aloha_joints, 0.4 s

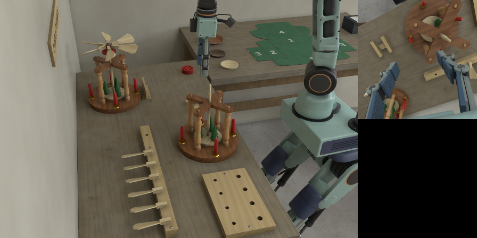R joints 34 3 16 99 0 75 -6, 424 -128 286, 4 0 -100, 21 98 1, 80. Torso joints 297. Base. Camera 823 1000 900, -22 -79 -58, -96 27 -1
[0.595, 0.057, 0.287, 1.737, -0.006, 1.310, -0.100, 0.58, 0.297, 0.000, 0.000, 0.000]

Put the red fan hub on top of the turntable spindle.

[0.690, 0.160, 0.166, 1.757, -0.019, 1.116, -0.057, 0.58, 0.297, 0.000, 0.000, 0.000]
